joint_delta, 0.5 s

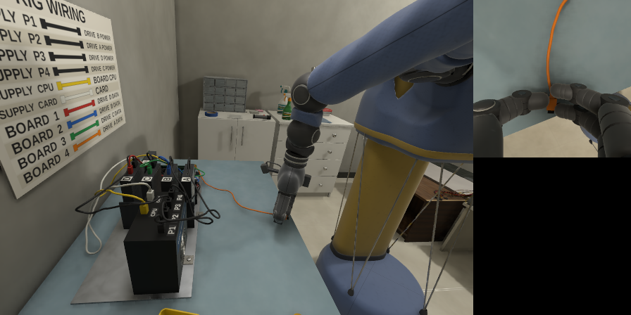R joints 108 21 115 127 52 -6 -26, 296 -709 825, -2 -5 -100, -90 44 -1, 4, tips 0 -16 158, 15 7 161, -15 15 160. Torso joints 685. Base. Camera 787 -901 1231, -91 9 -41, 7 100 7

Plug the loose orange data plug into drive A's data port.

R486524493597524425308496t500506497i500494497m500495497
